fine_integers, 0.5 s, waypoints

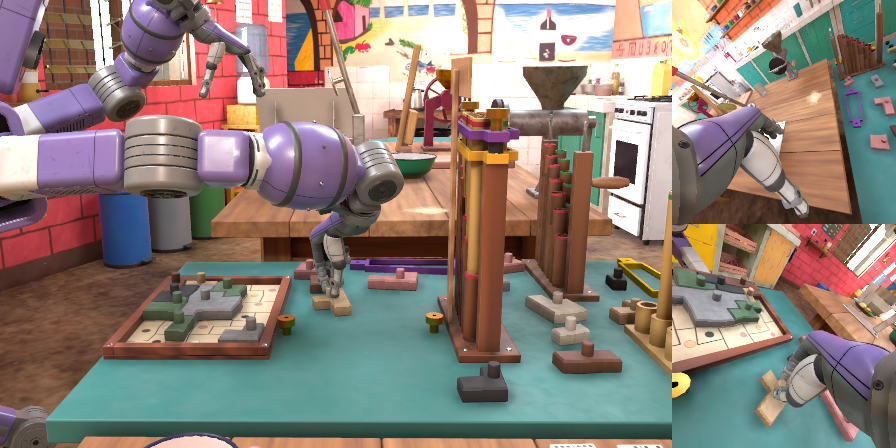R 594 -335 795, 0 0 -100, -5 100 0, 2, tips 15 33 124, 16 57 126, 6 44 69, -10 40 60. L 580 49 1094, 0 0 -100, -100 0 0, 96, tips 15 12 123, 21 -106 124, 4 -106 125, -13 -107 122. Base. Camera 137 -1226 1128, 45 86 -22, 88 -47 -1
59359,-33488,79526,743,-31402,-31,243,1505,3336,12436,1582,5738,12575,631,4422,6875,-1009,4014,6048,57962,4894,109411,22203,-22211,11,9600,1507,1200,12308,2107,-10566,12423,399,-10621,12530,-1252,-10689,12154,0,0,0

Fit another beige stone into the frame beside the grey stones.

55772,-33851,84526,838,-31419,-48,0,1622,4775,11965,1814,4356,12087,638,4433,6348,-1012,4193,5595,57993,4870,109401,22217,-22200,-1,9600,1507,1200,12308,2107,-10566,12423,399,-10621,12530,-1252,-10689,12154,-20,-26,-5
